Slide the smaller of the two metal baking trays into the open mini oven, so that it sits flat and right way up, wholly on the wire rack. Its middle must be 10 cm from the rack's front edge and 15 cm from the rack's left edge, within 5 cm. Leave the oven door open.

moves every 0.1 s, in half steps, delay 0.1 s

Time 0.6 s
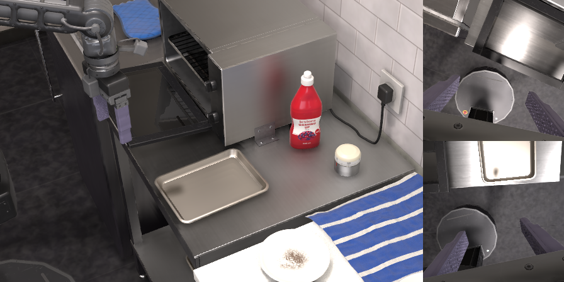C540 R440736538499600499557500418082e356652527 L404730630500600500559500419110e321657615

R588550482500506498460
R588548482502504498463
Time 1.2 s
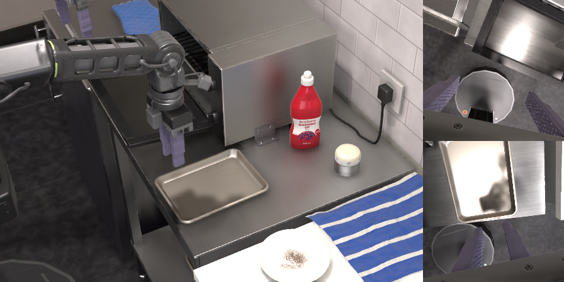C540 R471753532499600500553501415032e393668497 L405730629500600500559500419110e321656615

R587556484500506496500e570554516
R581558485498506498500e568552528
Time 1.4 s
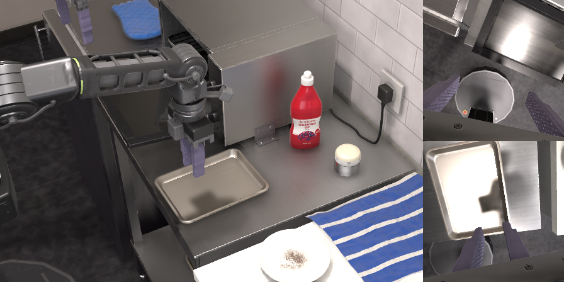C540 R481760530499600501551501414032e403677496 L405730629500600500559500419110e321657615

R563566489498504498500e557550522
R536576494500504496500
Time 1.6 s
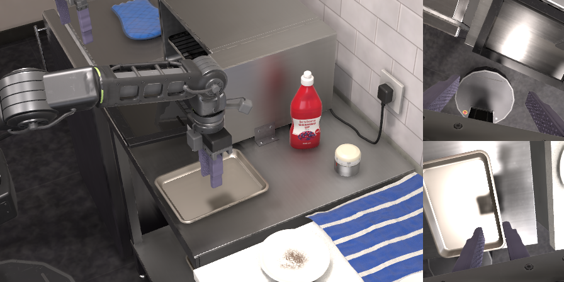C540 R489767528499600500549501413032e411683499 L405730629500600500559500419110e321656615

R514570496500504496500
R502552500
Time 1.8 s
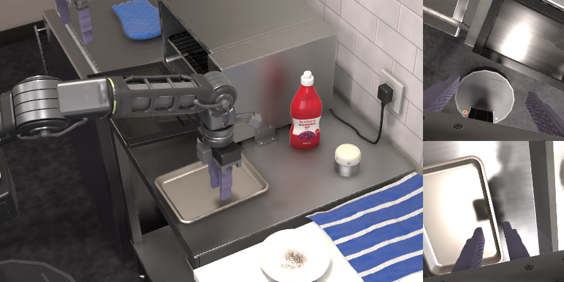C540 R493776528499600500548500412032e415688499 L405730629500600500559500419110e321656615

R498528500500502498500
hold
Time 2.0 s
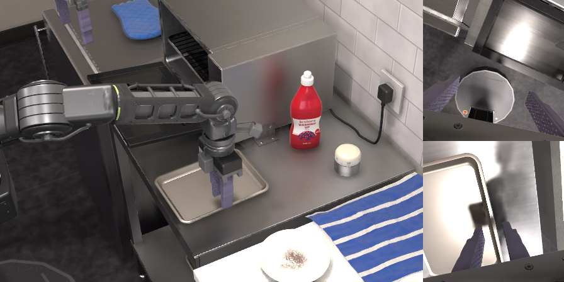C540 R493781528500600500547500412032e416690499 L405730629500600500559500419110e321656615

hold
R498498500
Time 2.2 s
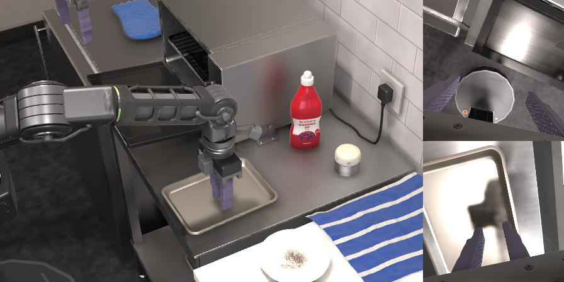C540 R493781528500600500547500412032e416690499 L405730629500600500559500419110e321656615

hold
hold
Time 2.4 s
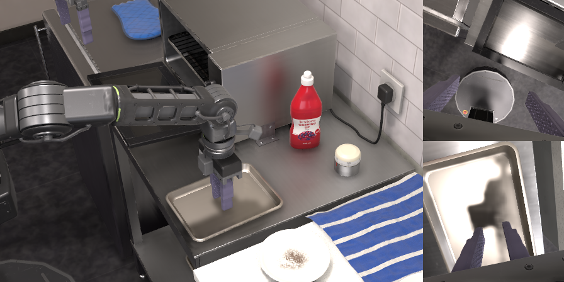C540 R493782528500600500547500412032e416690499 L405730629500600500559500419110e321656615

R501498492
R506498481
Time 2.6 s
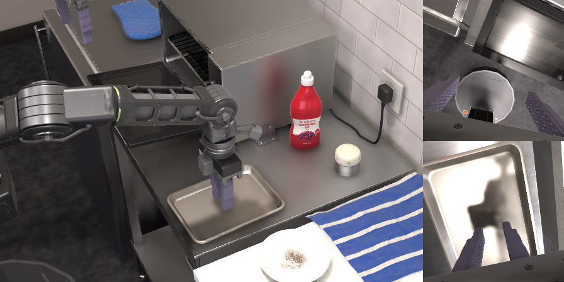C540 R493782528500600500547500412032e417690499 L405730629500600500559500419110e321656615

R512502468502500498500
R519504456504498496500
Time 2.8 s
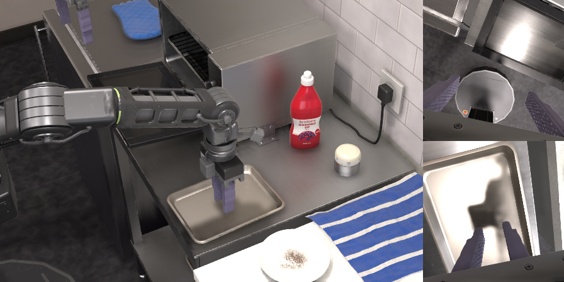C540 R494782525500600500547500412032e417691499 L405730629500600500559500419110e321656615

R520504449503498494500
R521506451
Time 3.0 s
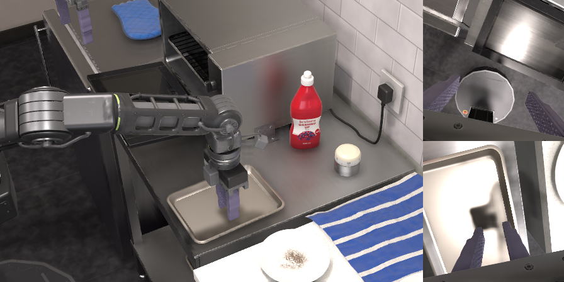C540 R497783519502600502547500412032e417692497 L405730629500600500559500419110e321656615

R516514464502500496500
R508522479
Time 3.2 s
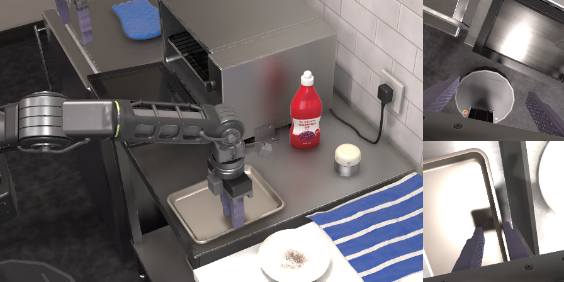C540 R499784514503600502547500412032e417693496 L405730629500600500559500419110e321656615

R501522492
R500518498
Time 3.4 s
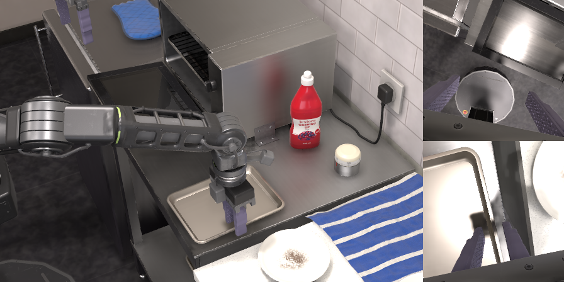C540 R500787513504600503547500412032e417695495 L405730629500600500559500419110e321656615

R498508500
hold
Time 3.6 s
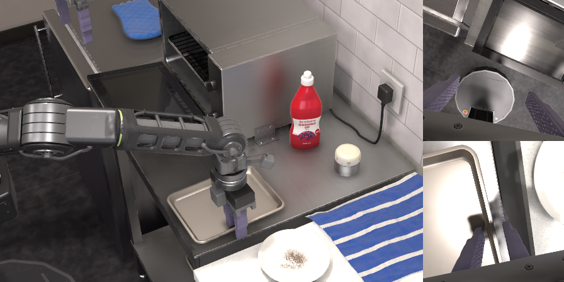C540 R500789512504600503547500412032e418696494 L405730629500600500559500419110e321656615

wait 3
R496496502
hold
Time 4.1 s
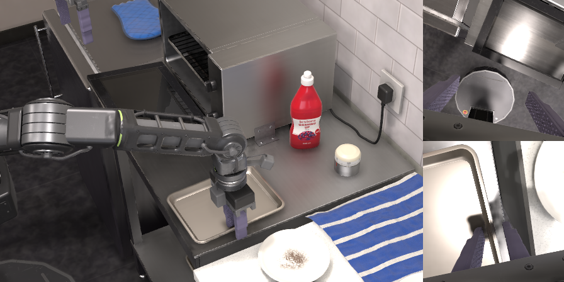C540 R500789512504600503547500412032e418696494 L405730629500600500559500419110e321656615

R496496500
hold
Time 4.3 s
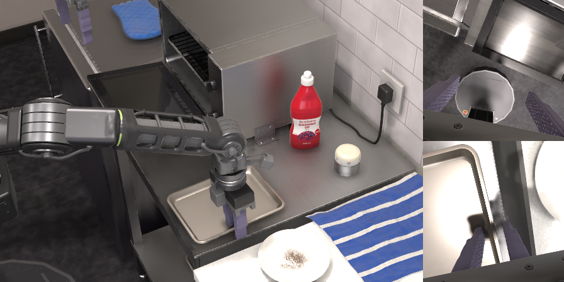C540 R500788513504600503547500412032e418696494 L405730629500600500559500419110e321656615

hold
hold
R498496500500500500468
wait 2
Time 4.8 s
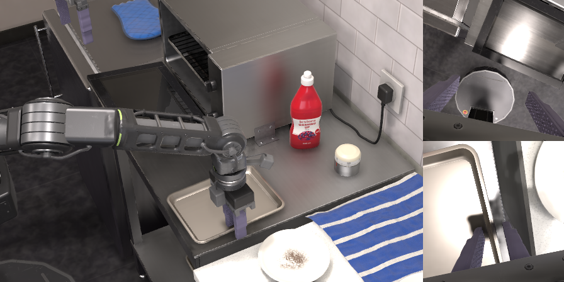C540 R500788513504600503547500412032e418696494 L405730629500600500559500419110e321656615

hold
hold
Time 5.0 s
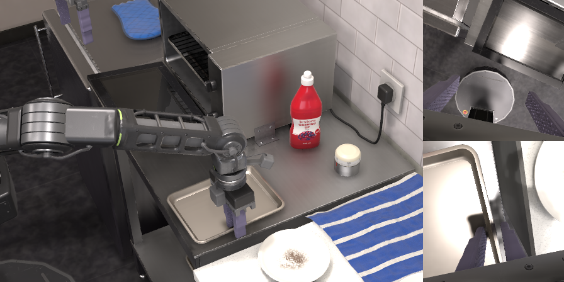C540 R500788513504600503547500412021e418696494 L405730629500600500559500419110e321656615

hold
hold
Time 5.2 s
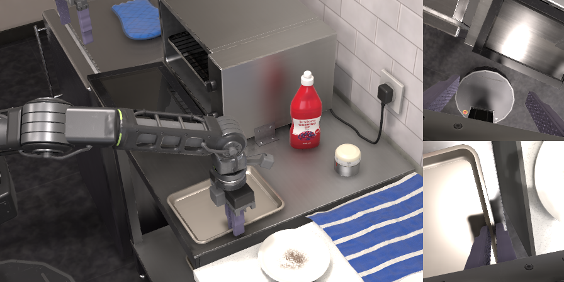C540 R500788513504600503547500412011e418696494 L405730629500600500559500419110e321656615

hold
R494500501498502498500
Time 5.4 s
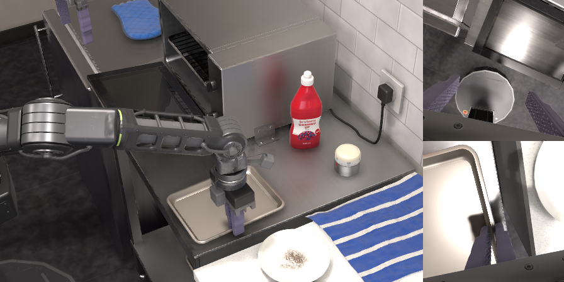C540 R500788513504600503547501412010e418696494 L405730629500600500559500419110e321656615

R488498499498506498500
R484498498498512498500
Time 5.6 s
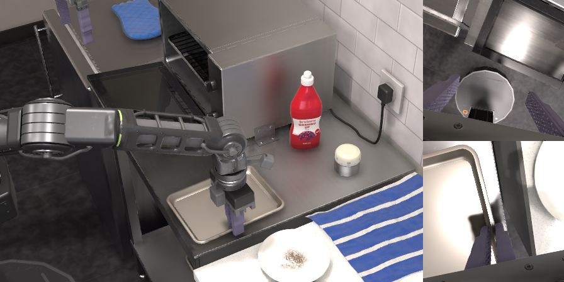C540 R500788513504600504547501412010e417696494 L405730629500600500559500419110e321656615

R480498498498516498500e487486491
R471496497498522498500
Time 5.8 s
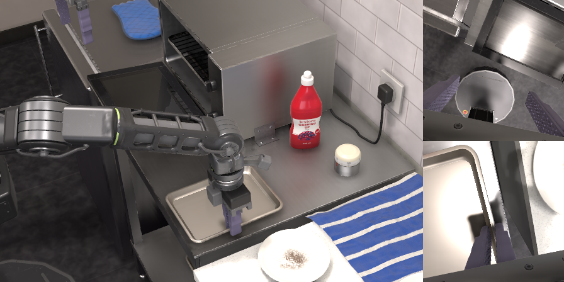C540 R498788513504600503543501410010e416694494 L405730629500600500559500419110e321656615

R464496498498528498500
R458498499498532500500
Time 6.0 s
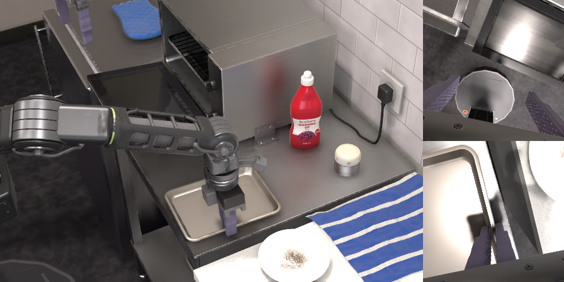C540 R495788512505600503535501406010e414692492 L405730629500600500559500419110e321656615

R456498501498536500500
R454498503498536500500
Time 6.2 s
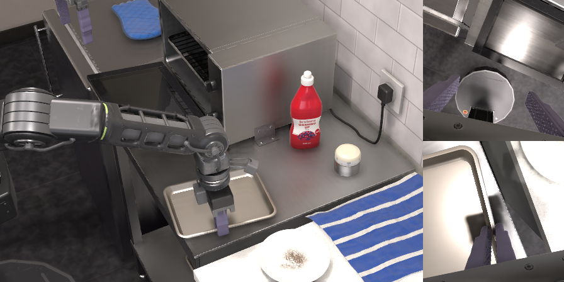C540 R491788512506600502524501403010e411688492 L405730629500600500559500419110e321656615

R452498504496536502500
R452498506496536502500
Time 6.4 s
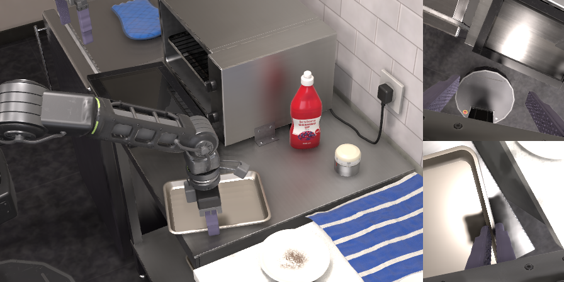C540 R486788513506600502510501400010e408683493 L405730629500600500559500419110e321656615

R453498508498536502500
R455498509498536502500
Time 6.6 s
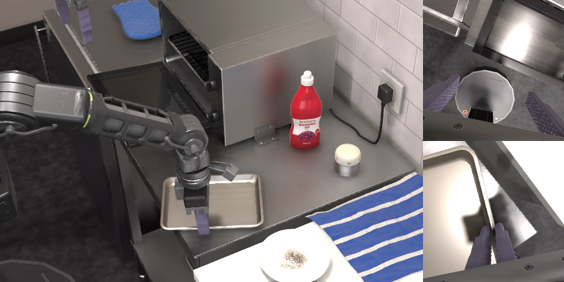C540 R481788513506600500496501400010e405680494 L405730629500600500559500419110e321656615

R455498511498538502500
R455500513498538502500
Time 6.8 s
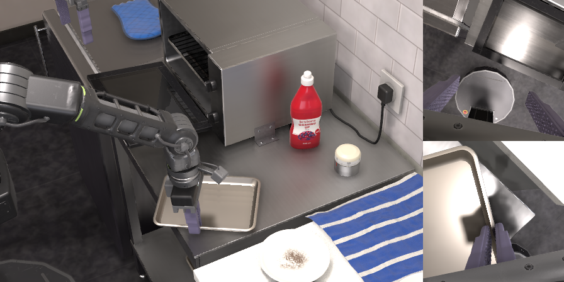C540 R477788514506600500482501402010e402676495 L405730629500600500559500419110e321656615

R455498515498536502500
R456498517498536502500
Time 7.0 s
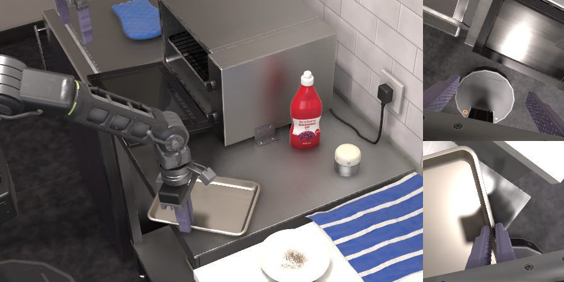C540 R472788516506600499468501405009e400673497 L405730629500600500559500419110e321656615

R458500519498536502500
R460500521498536502500
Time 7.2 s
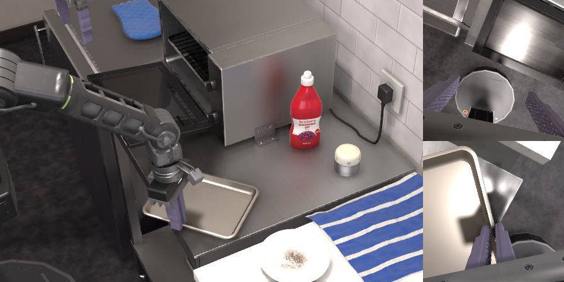C540 R467788518506600498455501411009e397671498 L405730629500600500559500419110e321656615

R460500523498538502500
R460502523500538502500
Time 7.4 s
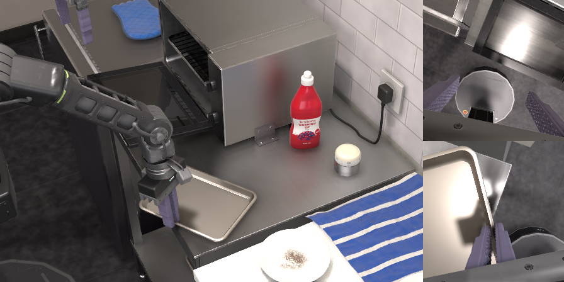C540 R463787520506600497443501418009e396669500 L405730629500600500559500419110e321656615

R460502523500536504500
R463502524500534504500
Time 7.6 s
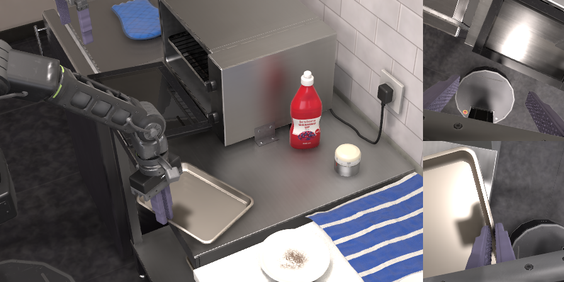C540 R459787522505600496431501427009e394667501 L405730629500600500559500419110e321656615

R467502526500534502500
R472502523500530502500
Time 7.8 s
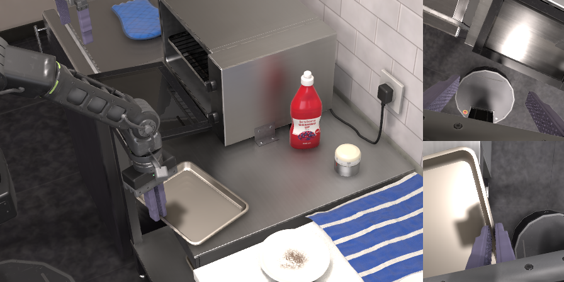C540 R456787525504600496422501437009e392666502 L405730629500600500559500419110e321656615

R480502518500524502500
R483502514500518502500
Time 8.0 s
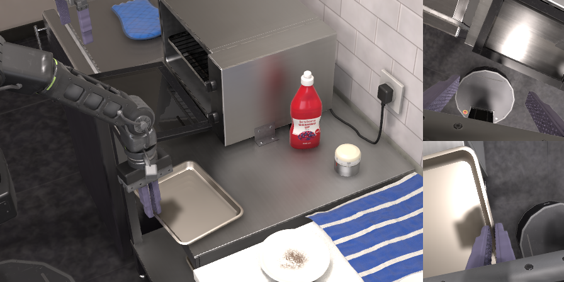C540 R453787527504600496415501447009e392665503 L405730629500600500559500419110e321656615

R487502512500514502500
R491502509500508502500
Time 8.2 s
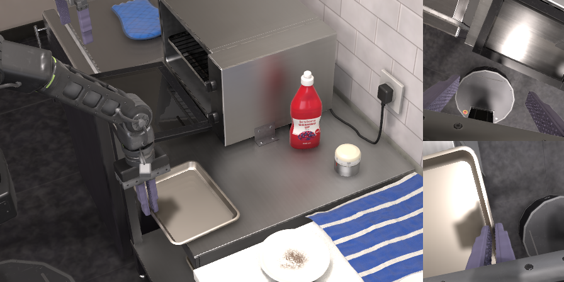C540 R451787529503600496412501453009e391664504 L405730629500600500559500419110e321656615

hold
hold
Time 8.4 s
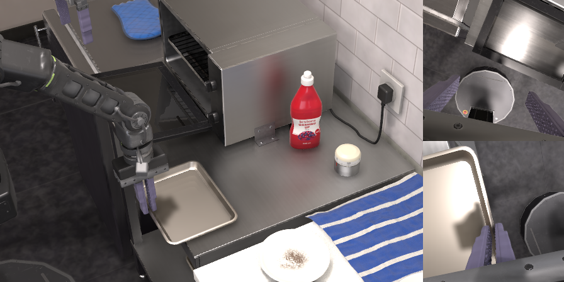C540 R451787530503600496410501457009e391664504 L405730629500600500559500419110e321656615

R498502500500500502500
hold
R498498500500500500500
hold
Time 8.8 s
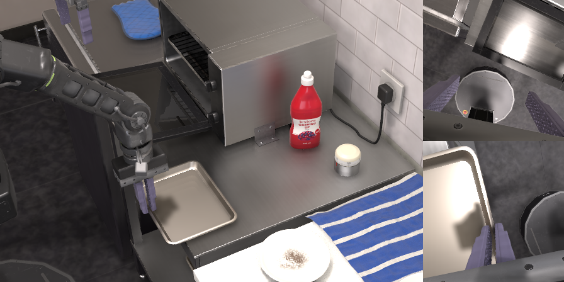C540 R450787530503600496410501457009e391664504 L405730629500600500559500419110e321656615

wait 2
R498498500500500500525
hold
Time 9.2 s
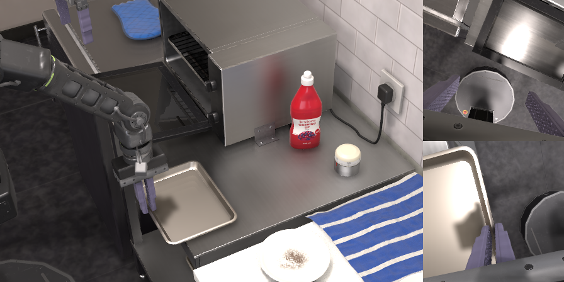C540 R450787530504600496410501457009e391664504 L405730629500600500559500419110e321656615

hold
hold
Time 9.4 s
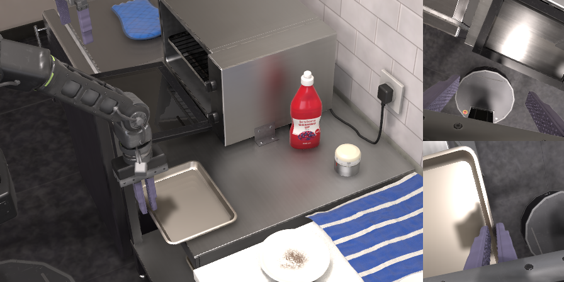C540 R450787530504600496410502457016e390664504 L405730629500600500559500419110e321656615

hold
hold
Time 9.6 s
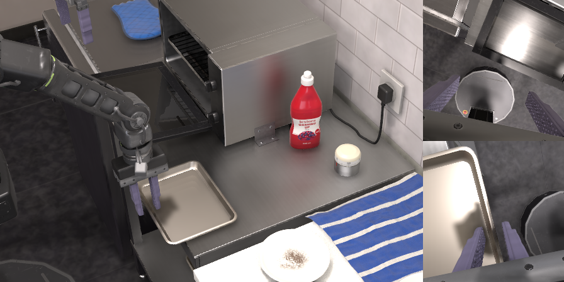C540 R450787530503600496410501457034e391664504 L405730629500600500559500419110e321656615

R498500500502500500500
R498502500506500497500
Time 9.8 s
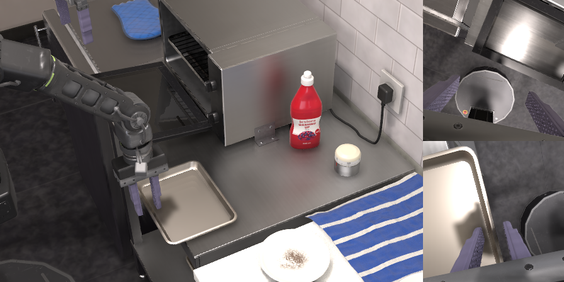C540 R450787530503600496410501457034e391664504 L405730629500600500559500419110e321656615

R496504500513498492500
R496502500522498485500
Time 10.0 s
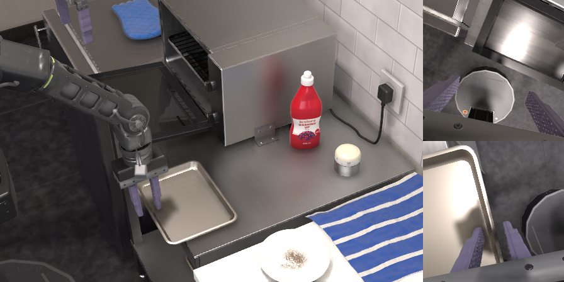C540 R450788530505600499410504457034e390664504 L405730629500600500559500419110e321656615

R496498500528498481500
R498496500530496478500
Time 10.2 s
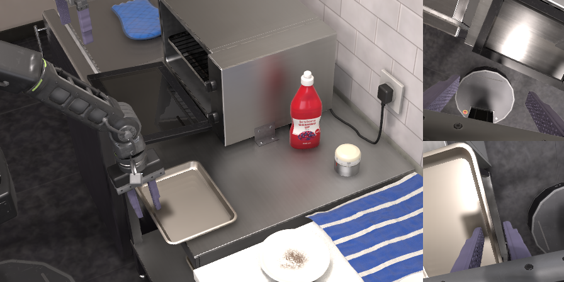C540 R450788530511599509411514457034e387662504 L405730629500600500559500419110e321656615

R500498500530496478500
R500498500528496481500
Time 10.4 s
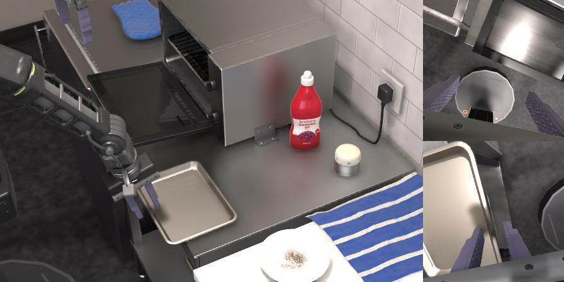C540 R450788530518596520413526458034e383660504 L404730629500600500559500419110e321656615

R498498500526494481500
R498498500526492481500
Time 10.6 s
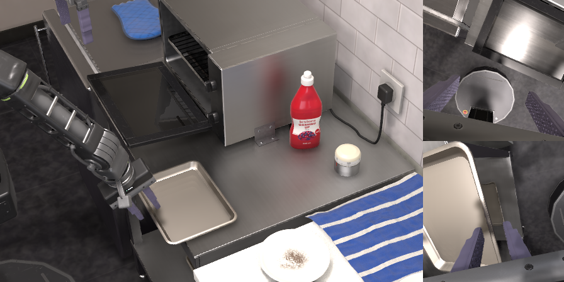C540 R450788529525592530416536460034e381660503 L405730629500600500559500419110e321656615

R500496500528492479500
R500496502528490477500
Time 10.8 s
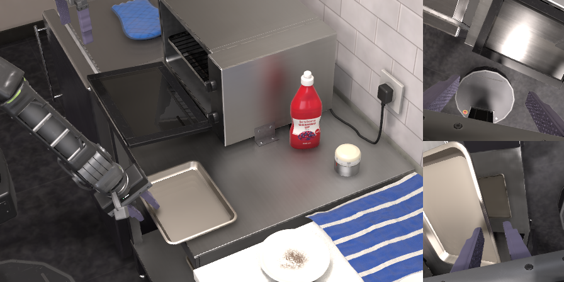C540 R450788529530587540420545462034e380660502 L405730629500600500559500419110e321656615

R502496502528490477500
R502496502528488477500
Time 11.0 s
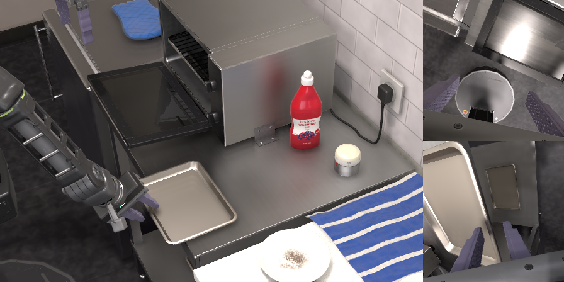C540 R450788529535579550425556464034e382661500 L405730629500600500559500419110e321656615

R502496500527488475500
R500498500527486475500
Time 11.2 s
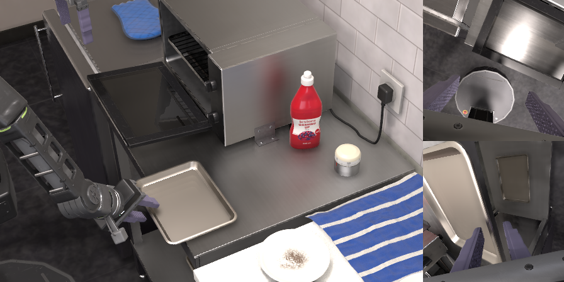C540 R451788529539570559432566467034e384664496 L405730629500600500559500419110e321656615

R500498502525486475500
R500498502523486475500
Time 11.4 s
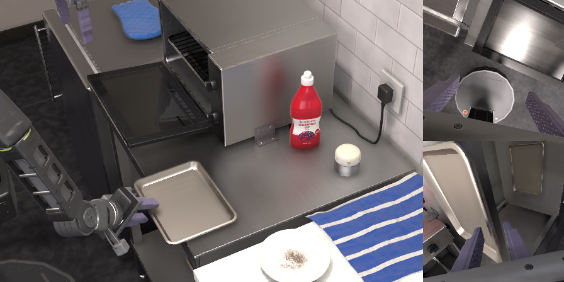C540 R451788529542560568440575471034e388669491 L405730629500600500559500419110e321656615

R500496502523484475500
R500498502523484475500
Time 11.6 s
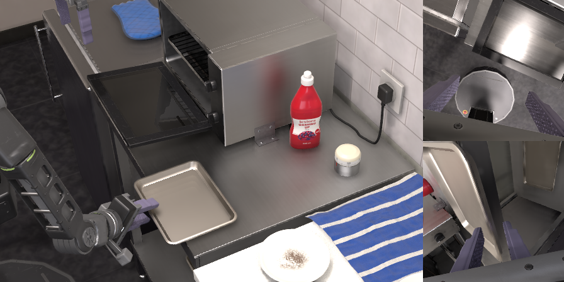C540 R451788529543549575449582475034e391674485 L405730629500600500559500419110e321656615

R502498502521484475500
R502498502521484475500
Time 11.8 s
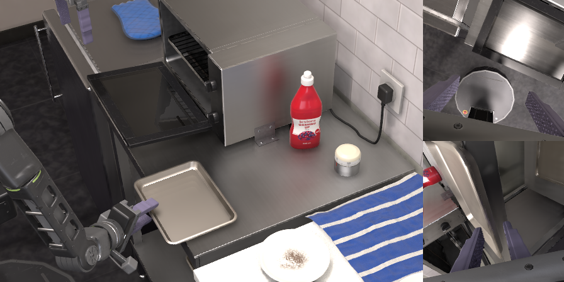C540 R452788530543538582458589480034e394681480 L405730629500600500559500419110e321656615

R502498504521482473500
R502500504519482474500e514572460
